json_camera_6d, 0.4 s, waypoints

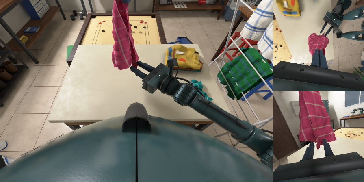R 1 -97 498, -75 -52 40, 66 -62 43, 30. L -28 -257 342, 0 58 82, -37 76 -54, 2. Base. Head 0 55. Camera 1353, 0 -57 -82
{"right": {"position": [0.001, -0.097, 0.498], "rotation": [-0.025, -0.588, -0.808, 0.658, -0.619, 0.430], "gripper": 0.030}, "left": {"position": [-0.028, -0.257, 0.342], "rotation": [0.931, 0.300, -0.208, -0.366, 0.760, -0.538], "gripper": 0.002}, "base": [0.000, 0.000, 0.000], "head": [0.001, 0.961]}

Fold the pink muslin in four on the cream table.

{"right": {"position": [0.001, -0.096, 0.499], "rotation": [-0.027, -0.587, -0.809, 0.651, -0.625, 0.432], "gripper": 0.000}, "left": {"position": [-0.028, -0.257, 0.341], "rotation": [0.931, 0.299, -0.209, -0.365, 0.760, -0.538], "gripper": 0.000}, "base": [0.000, 0.000, 0.000], "head": [-0.011, 0.950]}
